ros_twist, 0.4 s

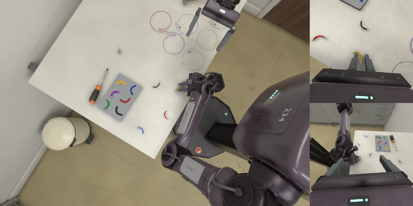R 390 -117 320, -12 73 -67, 97 23 9, 110. L 350 0 25, 48 31 -82, 54 -84 0, 20. Camera 353 214 940, 6 -7 -100, -78 -62 0

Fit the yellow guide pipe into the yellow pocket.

right_twist: {linear: {x: -0.001, y: 0.000, z: 0.000}, angular: {x: 0.00, y: 0.00, z: 0.00}}
right_gripper: {position: 0.110}
left_twist: {linear: {x: 0.004, y: 0.000, z: -0.019}, angular: {x: 0.00, y: 0.00, z: 0.01}}
left_gripper: {position: 0.014}
